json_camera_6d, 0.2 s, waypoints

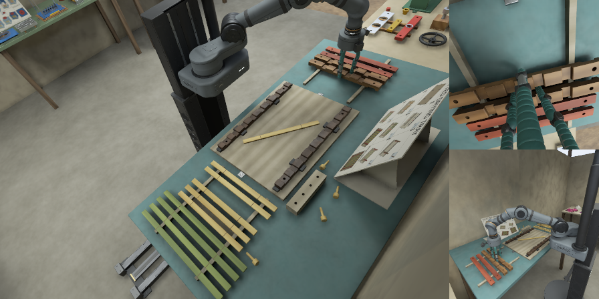R 567 -372 1236, 18 60 78, -95 -12 30, 53. Base. Camera 869, -18 -60 -78
{"arm": {"position": [0.567, -0.372, 1.236], "rotation": [-0.274, 0.794, -0.542, -0.945, -0.118, 0.305], "gripper": 0.053}, "base": [0.000, 0.000, 0.000]}

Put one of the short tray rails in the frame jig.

{"arm": {"position": [0.567, -0.372, 1.236], "rotation": [-0.274, 0.794, -0.542, -0.945, -0.118, 0.305], "gripper": 0.034}, "base": [0.000, 0.000, 0.000]}
